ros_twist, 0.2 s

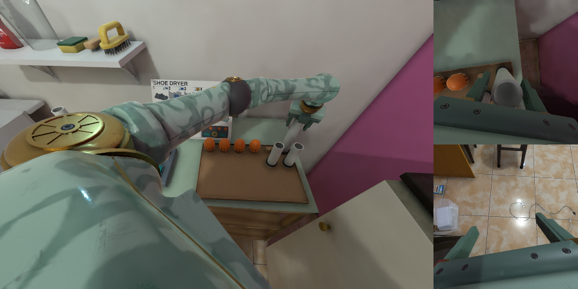R -203 -455 516, -41 -42 -81, -84 51 16, 110. L 681 207 966, 26 13 -96, 44 -90 0, 59. Base. Head 50 49. Camera 109 59 1393, 43 50 -75, 76 -65 0

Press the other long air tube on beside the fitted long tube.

right_twist: {linear: {x: 0.000, y: 0.000, z: 0.000}, angular: {x: 0.00, y: 0.00, z: 0.00}}
right_gripper: {position: 0.110}
left_twist: {linear: {x: 0.001, y: -0.001, z: 0.002}, angular: {x: 0.00, y: 0.00, z: 0.00}}
left_gripper: {position: 0.019}
cmd_vel: {linear: {x: 0.000, y: 0.000}, angular: {z: 0.00}}
head: {pan: 0.00, tilt: 0.00}
